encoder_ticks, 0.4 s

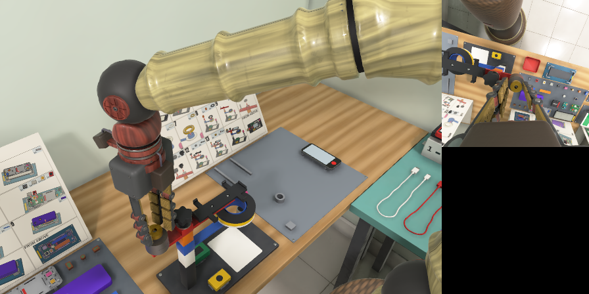R joints -32 -8 22 99 0 68 -165, 419 248 264, 0 0 -100, -30 95 0, 36. Torso joints 63. Base. Camera 32 440 795, 57 -52 -64, -67 -74 0
1680,1952,2295,3173,2050,2818,168,36,63,0,0,2048

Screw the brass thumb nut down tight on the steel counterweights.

1680,1953,2294,3172,2049,2820,167,18,63,0,0,2048
